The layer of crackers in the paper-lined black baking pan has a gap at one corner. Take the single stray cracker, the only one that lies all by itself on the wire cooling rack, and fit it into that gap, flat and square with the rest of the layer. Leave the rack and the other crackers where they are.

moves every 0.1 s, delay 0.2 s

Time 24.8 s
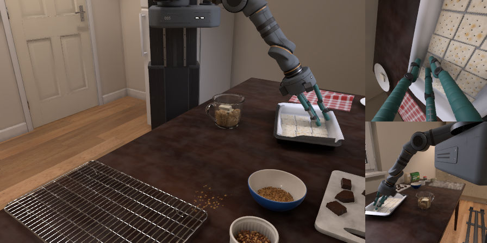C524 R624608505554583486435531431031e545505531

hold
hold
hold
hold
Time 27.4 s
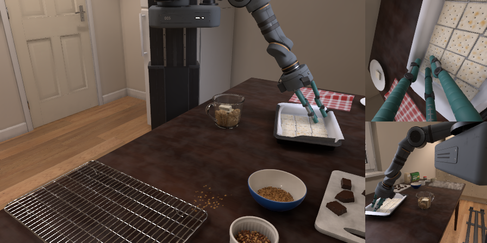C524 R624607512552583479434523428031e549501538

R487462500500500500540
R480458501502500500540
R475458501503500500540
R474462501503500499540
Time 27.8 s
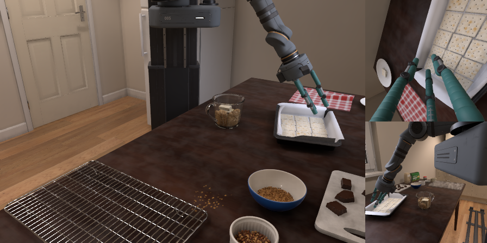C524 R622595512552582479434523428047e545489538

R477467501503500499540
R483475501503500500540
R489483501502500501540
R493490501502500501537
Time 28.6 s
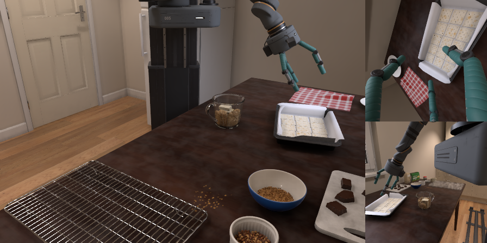C524 R607573513553583483434528430118e530469539

R500500500
hold
hold
hold
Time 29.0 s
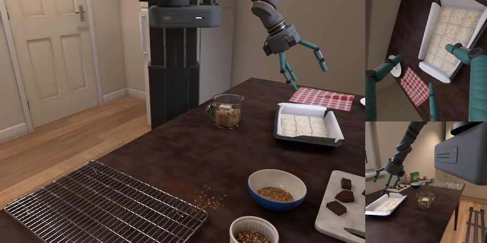C524 R607573513553583483434528430128e530468539

R499500499
hold
R500500500
hold
hold
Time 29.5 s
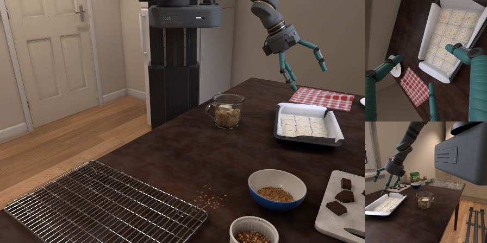C524 R607573512553583483434528430128e529468539

hold
hold
hold
hold
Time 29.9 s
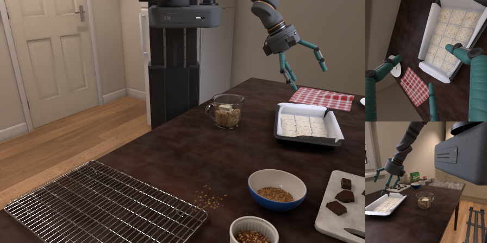C524 R607573512553583483434528430128e530468539

hold
hold
hold
hold
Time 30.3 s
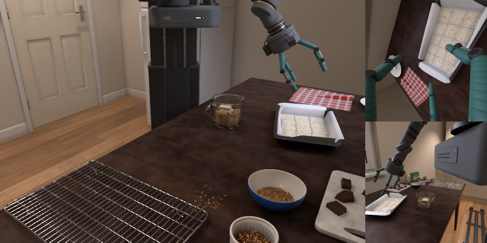C524 R607573512553583483434528430128e530468539

done
